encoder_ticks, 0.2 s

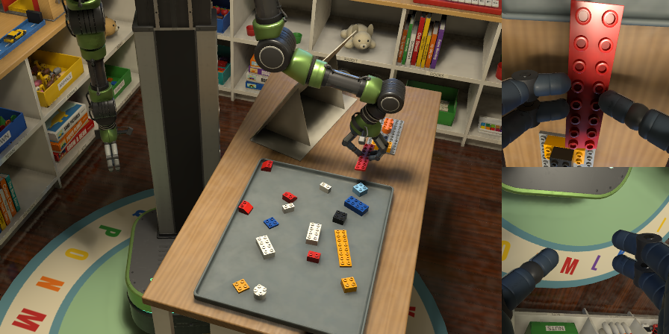R joints -11 -29 30 0 -18 0, -78 -252 627, 38 8 -92, 90 19 39, 45, tips 0 -32 145, 12 30 147, -12 30 147. L joints 73 4 76 -4 -112 -8, 181 564 851, 6 12 -99, -41 -90 -13, 21, tips 0 19 129, 12 -19 131, -12 -19 131. Torso joints 803. Base. Camera 1532 134 1989, -76 5 -65, 5 100 1
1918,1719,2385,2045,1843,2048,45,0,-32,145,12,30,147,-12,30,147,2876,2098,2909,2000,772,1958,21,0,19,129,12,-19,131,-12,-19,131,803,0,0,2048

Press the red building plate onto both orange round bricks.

1918,1719,2385,2046,1843,2048,45,0,-32,145,12,31,147,-12,31,147,2954,2166,2840,1940,787,1866,6,0,15,127,12,-16,129,-12,-16,129,803,0,0,2048
